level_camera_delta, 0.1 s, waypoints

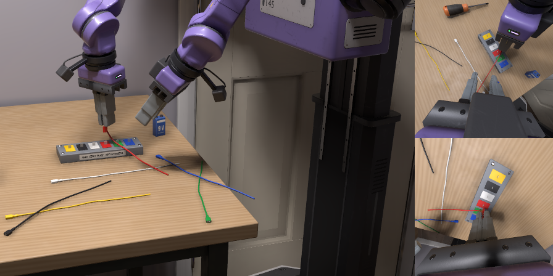R -203 522 1398, 7 99 8, -82 1 58, 4. L -107 477 1312, -54 82 19, 33 0 94, 30. Camera 1401, 1 37 93, 100 -3 0

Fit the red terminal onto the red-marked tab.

R500515500500500501496 L500500500499500498500
